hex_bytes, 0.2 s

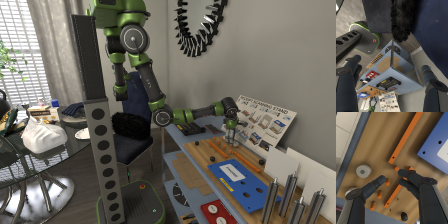R 362 495 843, 5 99 -10, -57 -5 -82, 26, tips 0 -22 145, 12 21 147, -12 21 147. L -363 329 1566, 28 94 -18, 55 0 83, 126, tips 0 75 145, 12 -74 147, -12 -74 147. Base. Camera 582, -1 34 94, 100 2 0

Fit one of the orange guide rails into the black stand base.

9C88A288C79B7F4ADDC99800800800800800800800800800800800800800800800000800800800800800800800800800800800800
